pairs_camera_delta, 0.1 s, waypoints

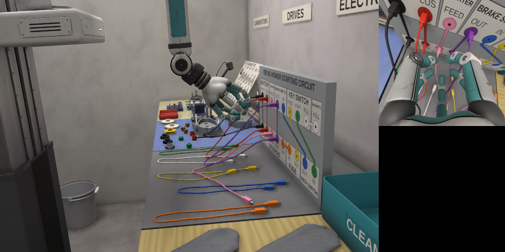R 174 -54 1104, 79 58 18, -32 65 -69, 38, tips 0 -27 147, 27 -9 147, 16 22 146, -16 22 147, -26 -8 147. Base. Camera 416, -6 -97 -25

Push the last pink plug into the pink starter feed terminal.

position x=-20 y=-21 z=-25 rotation rx=-0.2 ry=+2.8 rz=+2.0 grip=+1 thumb thumb_x=+0 thumb_y=+1 thumb_z=+0 index index_x=-1 index_y=+0 index_z=+0 middle middle_x=+0 middle_y=+0 middle_z=+0 ring ring_x=+0 ring_y=+0 ring_z=+0 little little_x=+0 little_y=+0 little_z=+0 | base forward=-1 left=+0 turn_left=+0.0
